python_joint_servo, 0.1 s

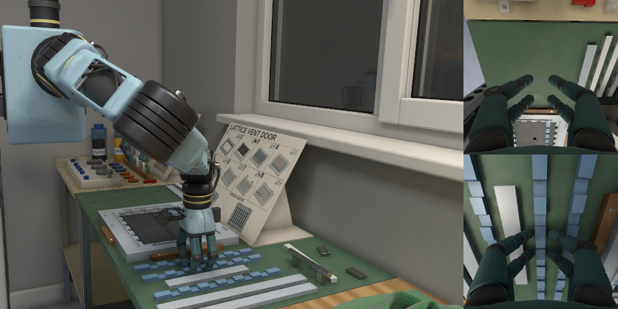R joints 45 72 -83 127 56 -70 -30, 312 -256 15, 0 0 -100, -1 100 0, 22, tips 19 -19 131, 19 19 131, -19 19 131, -19 -19 131. L joints 83 93 -97 124 -98 78 33, 350 375 135, 0 0 -100, 100 1 0, 22, tips 19 19 131, 19 -19 131, -19 -19 131, -19 19 131. Torso joints 689. Base. Camera -34 -1079 421, 45 87 -18, 89 -45 3
right.servo_j([0.787, 1.263, -1.454, 2.224, 0.975, -1.228, -0.526])
right.gripper.move(0.022)
right.move_thumb(0.019, -0.019, 0.131)
right.move_index(0.019, 0.019, 0.131)
right.move_middle(-0.019, 0.019, 0.131)
right.move_ring(-0.019, -0.019, 0.131)
left.servo_j([1.453, 1.618, -1.700, 2.172, -1.704, 1.366, 0.578])
left.gripper.move(0.022)
left.move_thumb(0.019, 0.019, 0.131)
left.move_index(0.019, -0.019, 0.131)
left.move_middle(-0.019, -0.019, 0.131)
left.move_ring(-0.019, 0.019, 0.131)
torso.move(0.689)
base.move(0.000, 0.000, 0.000)

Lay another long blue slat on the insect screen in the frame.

right.servo_j([0.784, 1.260, -1.456, 2.217, 0.972, -1.224, -0.527])
right.gripper.move(0.013)
right.move_thumb(0.019, -0.014, 0.131)
right.move_index(0.019, 0.014, 0.131)
right.move_middle(-0.019, 0.014, 0.131)
right.move_ring(-0.019, -0.013, 0.131)
left.servo_j([1.454, 1.615, -1.700, 2.171, -1.703, 1.368, 0.579])
left.move_thumb(0.019, 0.018, 0.131)
left.move_middle(-0.019, -0.018, 0.131)
